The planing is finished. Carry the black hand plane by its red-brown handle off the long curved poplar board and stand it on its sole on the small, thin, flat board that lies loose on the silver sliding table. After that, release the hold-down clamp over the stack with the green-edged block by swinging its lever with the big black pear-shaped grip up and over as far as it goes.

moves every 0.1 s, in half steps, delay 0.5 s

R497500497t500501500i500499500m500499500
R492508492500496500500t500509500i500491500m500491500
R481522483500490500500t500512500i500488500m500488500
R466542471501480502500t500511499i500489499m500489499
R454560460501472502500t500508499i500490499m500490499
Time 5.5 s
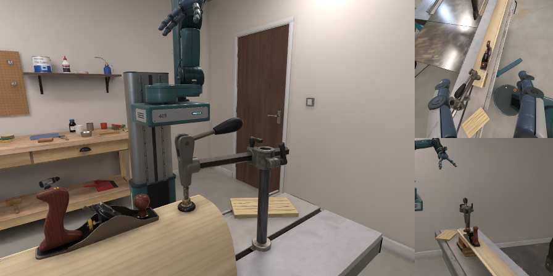C512 R481457424465574442419507558106t500437622i510562623m490562623e481430508

R446572452500466502500t500507500i500489500m500489500
R442576449498464501500t500506500i500495500m500495500
R444572452498468501500t500506500i500495500m500495500
R449564457498472500500t500503500i500499500m500499500e489504460
R454560460498472500500t500506501i500490500m500490500e499504452
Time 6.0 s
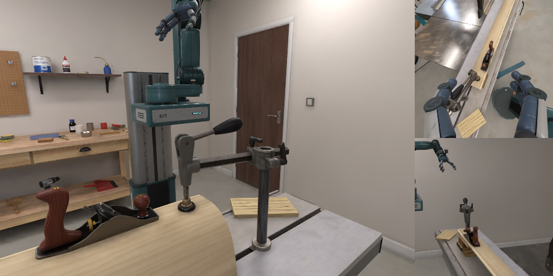C512 R476463420471574439413506549086t500449622i510550623m490550623e481430509

R456558461496474501500t500502500i500498500m500498500e503504443
R456558459496476501500t500502500i500497500m500497500e499506434
R453560456496474499500i500502500m500502500e485510423
R448568453494470499500i500502500m500502500e468516410
R442572449492468498500e449526404
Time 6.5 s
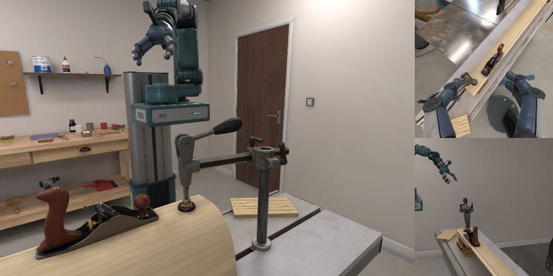C512 R463482408489573432403507522071t500456622i510542623m490542623e479431503

R440574449490468498500e435538402
R440574449490470498500e427546402
R440576449491470496500e421552401
R442576449489470495500e412558401
R440576449489472495500e407566406
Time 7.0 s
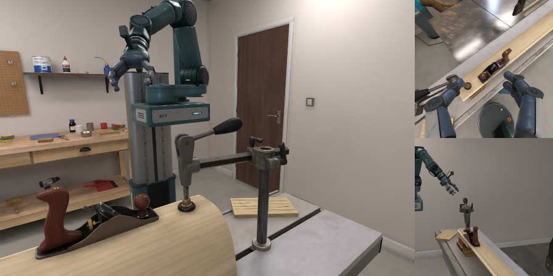C512 R450499397506570429400508498065t500459623i510539623m490539623e476433483

R438576450489474493500e403576413
R437578452490474491500
R439576453488476491500
R443574456488478491500
R452564462490480491500
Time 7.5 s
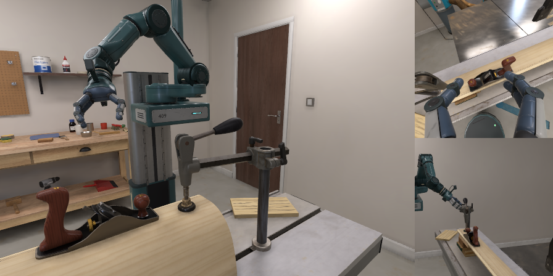C512 R435519383529563428405510470066t500459623i510539623m490539623e455446455

R464548471493486494500
R477530482495492497500
R491512496
hold
hold
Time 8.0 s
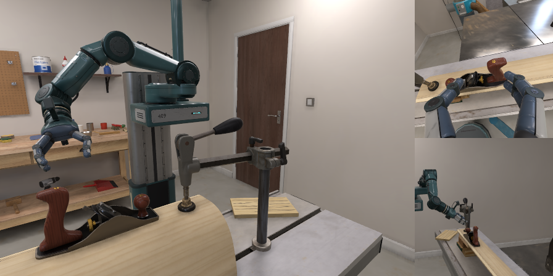C512 R420540370551553432416513448066t500459623i510539623m490539623e430471435

R500498502
R503502497
R511512488
R520522478
R530532468
